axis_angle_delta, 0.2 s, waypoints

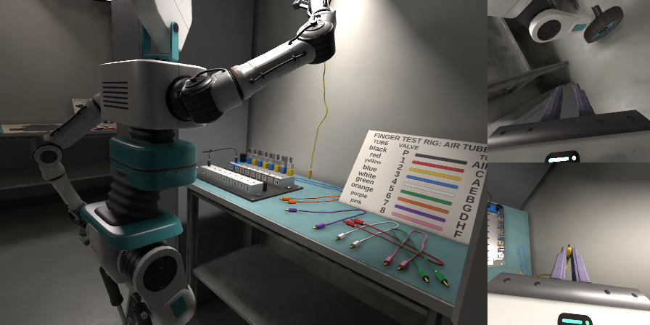R 656 -169 1392, 74 36 -57, 67 -31 68, 12. L 63 372 513, 49 -19 -85, -77 36 -52, 30. Base. Camera -382 -810 1207, 70 68 -21, 71 -71 5

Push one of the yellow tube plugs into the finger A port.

right position: 0.0 0.0 0.0; gripper: 0.0
left position: 0.0 0.0 0.0
base: 0.0 0.0 0.0
